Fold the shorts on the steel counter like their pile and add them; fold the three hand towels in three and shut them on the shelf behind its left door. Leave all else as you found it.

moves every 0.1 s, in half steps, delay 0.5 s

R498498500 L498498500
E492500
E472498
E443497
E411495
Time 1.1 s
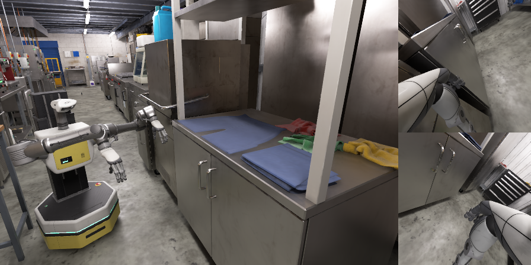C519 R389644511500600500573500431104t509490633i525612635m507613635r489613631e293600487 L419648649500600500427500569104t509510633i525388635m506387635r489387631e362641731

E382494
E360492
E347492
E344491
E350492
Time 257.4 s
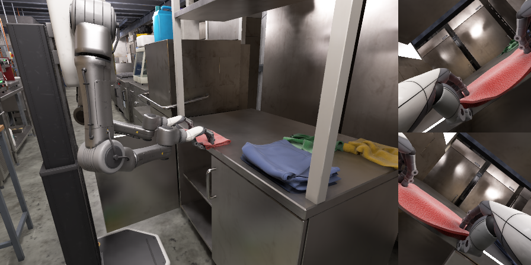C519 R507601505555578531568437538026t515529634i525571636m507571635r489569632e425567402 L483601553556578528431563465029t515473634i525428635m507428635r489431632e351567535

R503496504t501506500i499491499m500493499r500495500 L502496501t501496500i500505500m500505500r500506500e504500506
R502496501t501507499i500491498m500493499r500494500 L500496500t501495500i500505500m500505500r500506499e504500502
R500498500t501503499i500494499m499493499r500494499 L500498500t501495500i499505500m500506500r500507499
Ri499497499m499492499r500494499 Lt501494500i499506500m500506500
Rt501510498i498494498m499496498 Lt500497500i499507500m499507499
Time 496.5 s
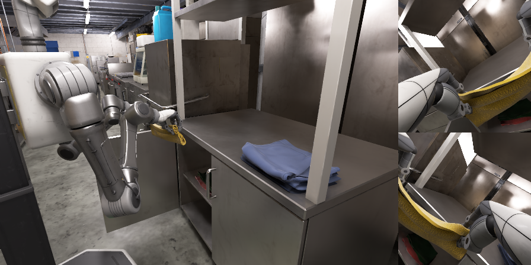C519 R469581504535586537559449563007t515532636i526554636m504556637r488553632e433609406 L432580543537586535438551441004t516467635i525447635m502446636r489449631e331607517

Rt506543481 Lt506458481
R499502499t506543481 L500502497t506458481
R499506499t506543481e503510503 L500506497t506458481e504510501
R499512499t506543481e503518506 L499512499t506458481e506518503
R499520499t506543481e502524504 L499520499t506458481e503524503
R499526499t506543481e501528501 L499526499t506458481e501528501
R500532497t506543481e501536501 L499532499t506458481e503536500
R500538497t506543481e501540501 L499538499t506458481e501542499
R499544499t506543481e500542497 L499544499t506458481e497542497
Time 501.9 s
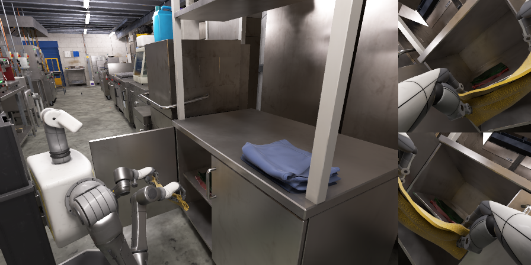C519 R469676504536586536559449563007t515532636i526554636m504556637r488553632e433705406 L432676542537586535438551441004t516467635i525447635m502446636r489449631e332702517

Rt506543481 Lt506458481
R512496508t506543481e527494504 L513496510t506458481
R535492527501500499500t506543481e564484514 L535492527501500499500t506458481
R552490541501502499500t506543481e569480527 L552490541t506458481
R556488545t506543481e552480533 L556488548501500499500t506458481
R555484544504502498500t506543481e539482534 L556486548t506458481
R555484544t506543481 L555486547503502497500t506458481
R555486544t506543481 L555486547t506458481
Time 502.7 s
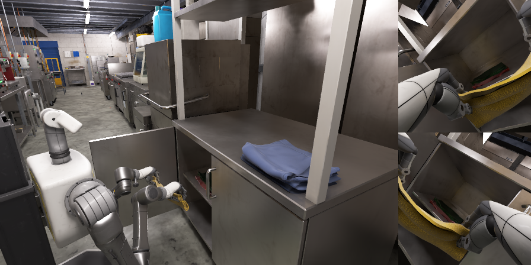C519 R471676505536586537559449563007t515532636i526554636m504556637r488553632e435705406 L434676544537586535438551441004t516467635i525447635m502446636r489449631e333702518

R555486544503502497500t506543481 L555486547501500496500t506458481
R555486544t506543481 L556486545501500496500t506458481e539476532
R554486545503502497500t506543481 L556486545503502497500t506458481
R555486544t506543481 L556484548t506458481
R555486544504502498500t506543481e530476529 L556486548503500497500t506458481
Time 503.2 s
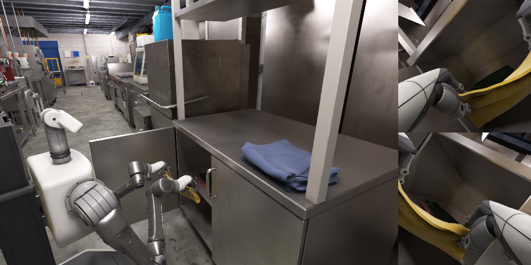C519 R486673517537585537559448561007t515532636i526554636m504556637r488553632e449699415 L450673557539585536437553443004t516466635i525447635m502446636r489449631e345698527

R553488542506502497500t506543481e530474529 L555488547503502497500t506458481
R551490543504504496500t506543481 L555490547503504497500t506458481
R548494540503506497500t506543481 L555492547501504496500t506458481
R543498538503508497500t506543481 L555496547503506494500t506458481
R542500537503508497500t506543481 L555500547503508494500t506458481
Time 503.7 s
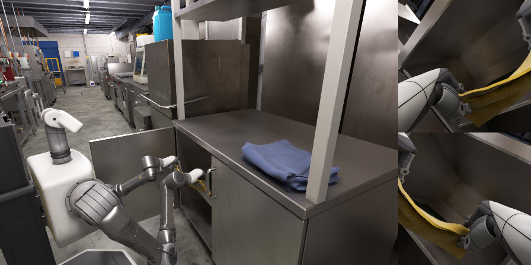C519 R501670530539584538559446560007t515532636i526554636m504556637r488553632e458693425 L465670570540584536437554444004t516466635i525447635m502446636r489449631e356691535

R541498539504508496500t506543481e526472525 L555500550503510497500t506458481e525466529
R542500537506508497500t506543481e536466520 L556498548503510497500t506459482e528462529
R545500537503510497500t506543481e523468528 L556498548503508494500t505459482
R545500537503510497500t506543481e509474537 L555498547503508494500t505459482
R542500537504510496500t506543481e504476540 L555498547503510497500t505459482
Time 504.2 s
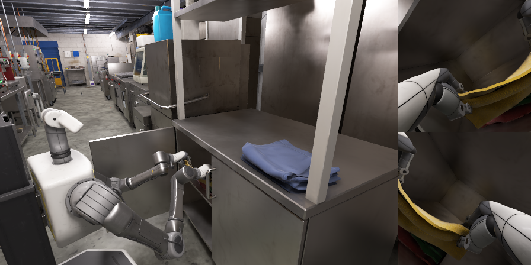C519 R515669541542583537561444556007t515532635i526554636m504556637r488553632e463687434 L481669583544582536436557448004t516466635i525447635m502446636r489449631e365684541

R541500539504508496500t506543481e514468535 L555498547503510497500t505459482
R541498539503508497500t506543481e525458532 L555498547503510494500t505459482
R543506533503508497500t506543481e519462532 L555506544503508494500t505459482
R543518530503508497500t506543481e507470534 L555518538503506497500t505459482
R545530529503506500500t506543481 L556528534501506499500t505459482
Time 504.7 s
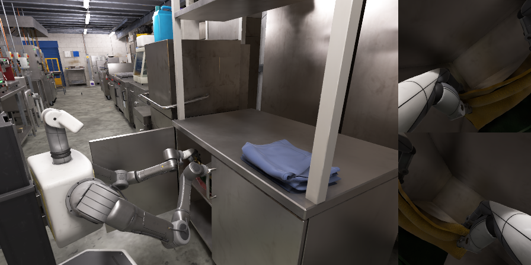C519 R527669551547581535564441549007t515532635i526554636m504556638r488553632e469679442 L497669596549581533434559454004t516466635i525446636m502446636r489449631e374674548

R543534527501506501500t506543481 L556534531501506499500t505459482
R534528519t506543481 L539526523501504499500t505459482
R514512508501502499500t506543481 L516510509t505459482
Rt506543481 Lt505459482
R496498499t506543481 Lt505459482
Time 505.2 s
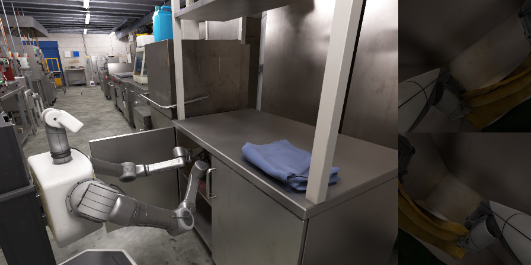C519 R540672561552579533566439543007t515532635i526554636m504556638r488553632e473670450 L513673608553579531432561460003t516465635i525446636m502446636r489449631e387662550

Rt506543481 L497498497501502501500t505459482
Rt506543481 Lt505459482
Rt506543481 Lt505459482
Rt506543481 Lt505459482
Rt506543481 Lt505459482
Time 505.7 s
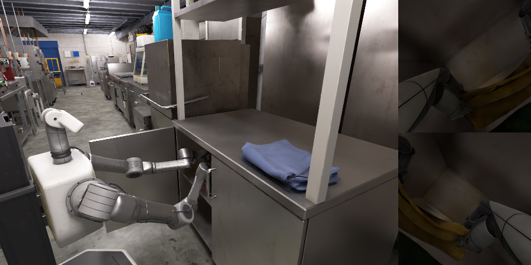C519 R545677564552579532567439542007t515532635i526554636m504556638r488553632e473666456 L520677612554579530431562461003t516465635i525446636m502446636r489449631e399653546

Rt506543481 Lt505459482
Rt506543481 L497496497t505459482
Rt506543481 Lt505459482
Rt506543481 L497496497t505459482
Rt506543481 Lt505459482
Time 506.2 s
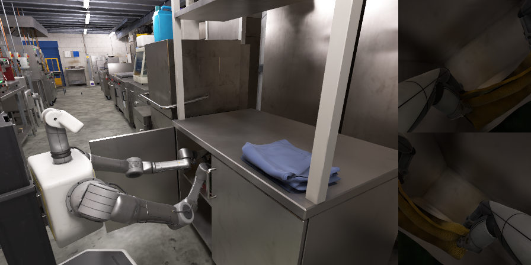C519 R545677564552579532567439542007t515532635i526554636m504556638r488553632e473666455 L520677612554579529431561462003t516465635i525446636m502446636r489449631e398653546

Rt506543481 Lt505459482
R497498497t506543481 L496498496t505459482
R491506495501502499500t506543481 L489506495501500499500t505459482
R483514492t506543481 L481516491t505459481
R479518491503500497500t506543481 L478520488503502497500t505459482
R480518489503500497500t506543481 L477518489t505459482
R478518488503502497500t506543481 L477518489501500496500t505460482
R477516489503502497500t506543481 L477518486t505460482
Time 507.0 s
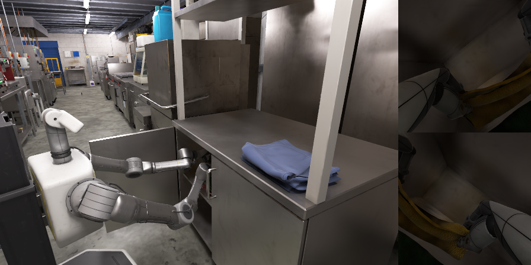C519 R545677564552579532567439542007t515532635i526554636m504556638r488553632e473666455 L519677611554579529431561462003t516465635i525446636m502446636r489449631e398653546

R477518486503500497500t506543481 L477518486503500497500t505460482
R478518488503500497500t506543481 L477518489503502497500t505460482
R478520488503500497500t506543481 L477518489501502496500t505460482
R477518489503500497500t506543481 L477518489501500496500t505460482
R477518486501500496500t506543481 L477520486503500497500t505460482
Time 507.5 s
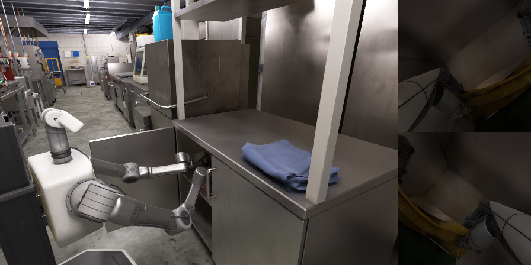C519 R540682562554577533566436540007t515532635i526554636m504556638r488553632e470672452 L514682609556577531432564463003t516465635i525446636m502445637r489449631e392662545

R478518488503502494500t506543481 L478518488504500496500t505460482
R478520488504502496500t506543481 L478518488503500494500t505460482
R481518491504500496500t506543481 L480518489503500494500t505460481i494522489
R487510493t506543481 L487512493t505460481
Rt506543481 L496502496t505460481
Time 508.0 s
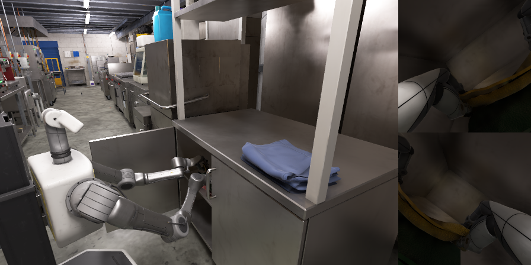C519 R534688559556575535564434539007t515532635i526554636m504556638r488553632e467678447 L508688606558575532434566464003t516465635i525446636m502445637r489449631e385671542

R499498499t506542481 Lt505460482
Rt506542481 Lt505460482
Rt506542481 Lt505460482
Rt506542481 Lt505460482
Rt506542481 Lt505460482
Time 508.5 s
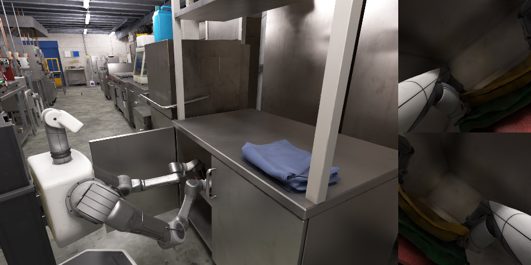C519 R530693557559572536561430537007t515532635i526554636m504556638r488553632e464682444 L504693604561572533437570466003t516464635i526445636m502445637r489449631e381678537

R500496497t506542481 L500498500t505460482
Rt506542481 Lt505460482
Rt506542481 Lt505460482
Rt506542481 Lt505460482
Rt506542481 Lt505460482
Rt506542481 Lt505460482
R499496499t505538485i494482492m501488493r500501500 L499496499t504465485i495518492m503512494r500497500
R497494497t502519493i499502499m502505498r500508500 L497494497t501484494i498501498m504497498r500489501
R496492499500500500500t499495499i499521501m502522500r500528502 L496492496t498508499i501480500m503482500r499471503
R494492497t498485499i499528500m501521499r500527499e506496500 L494490497t497519500i500476500m502475499r500476500
R494492497t497482499i499524496m500515497r500520498 L494490497499500501500t497521499i499480498m502478498
R497492497t498489500i499513498m500509498r500506498 L496492496t498512500i499488499r501492498
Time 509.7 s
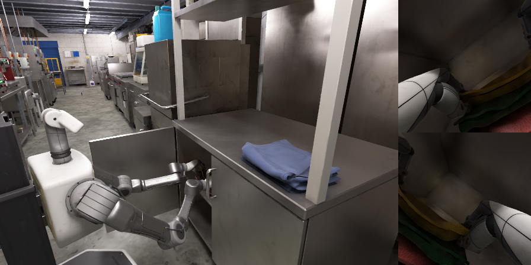C519 R530693557559572536561431538007t515533635i526554636m504556638r488553632e464682444 L504693604561572534437570465003t516464635i526445636m502445637r489449631e382678536

R496492499t500497500i499503499m500505499 L496492499t500503500i500496500m501497500
R494492497499500501500t500501500i500499501m500502500 L496492499t500499500
L496490496
R497492497 L496492496
R496492496 L496492499499502501500
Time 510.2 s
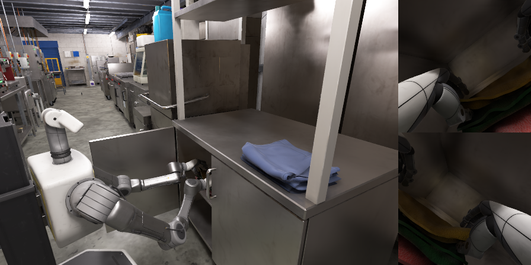C519 R529691556559572536561431538043t514521634i525581636m506579636r488582632e465682443 L503692603561572533437569465043t514479634i525421636m506420636r488422632e380678538

R494492497e508496497 L496492499
R496492499e515492495 L494490497
R497492497e515490495 L496492496
R497494497e511492497 L497492497
R499494499500498503500
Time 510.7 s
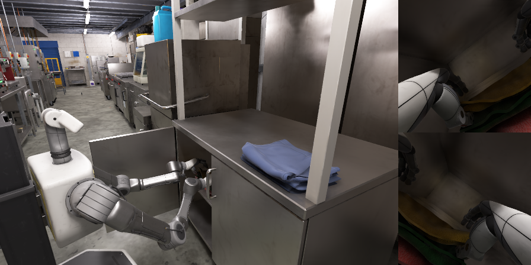C519 R528690556559573536562431538049t513518634i525583636m506583635r488584631e464682443 L502690603560572533437569465048t513481634i525417636m507417636r489416631e378678539

hold
R499498499500500500500
hold
hold
hold
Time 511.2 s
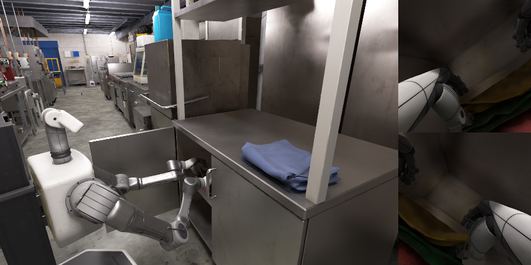C519 R527689555559572536562431538049t513518634i525583636m506583635r488584631e467681441 L501689602560573532436568465048t513481634i525417636m507417636r489416631e376678541

R484496491 L483496489500498503500
R470494482499498501500 L465494478500496503500
R465492478499496501500 L457494476499496501500
R467494480499496501500 L460494476499496501500
R467494480499498501500 L463494476499496501500
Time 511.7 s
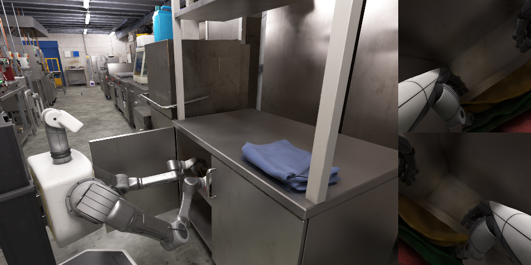C519 R527689555558573536562432538049t513518634i525583636m506583635r488584631e468681441 L501689602560573532436568465048t513481634i525417636m507417636r489416631e376678541

R467494480497498503500 L463494476500496503500e465516500
R467492480497496503500 L463494476500496503500e465514500
R470494477499496501500 L463492476497496503500e470516494
R475490477497494503500 L467490471497494503500e477516489
R481488476496492504500 L471488467497492506500e483516486
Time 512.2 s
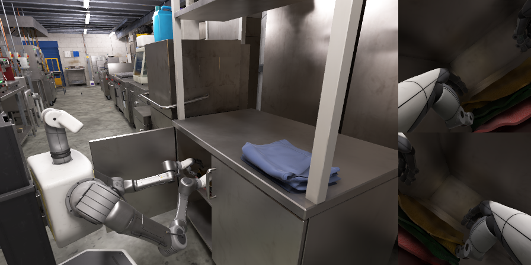C519 R520688551556574537562433540049t513518634i525583636m506583635r488584631e466684437 L493688598558574533436567463048t513481634i525417636m507417636r489416631e368683540

R484486476496492504500 L472486465497492506500e488514483
R484488474497492503500 L472488465496492504500e490514482
R484488474497492503500 L472488465496492504500
R484488474497492506500 L474488464497492506500
R485486475497492506500 L472486465497492506500
